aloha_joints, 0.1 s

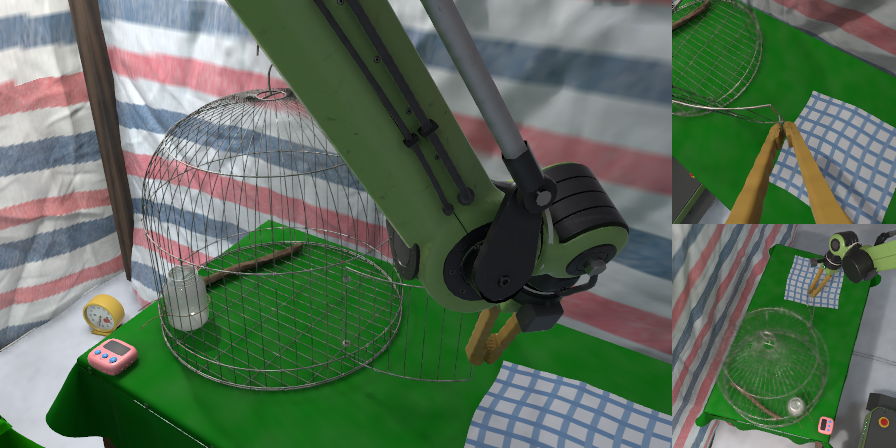R joints 39 55 146 24 88 -85, 713 -406 112, 27 30 -91, 71 -70 -2, 0. Torso joints 184. Camera 160 -580 597, 71 50 -49, 57 -82 0
[0.678, 0.963, 2.546, 0.427, 1.533, -1.479, 0.00, 0.184]

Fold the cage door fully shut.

[0.646, 1.002, 2.488, 0.423, 1.581, -1.605, 0.00, 0.184]
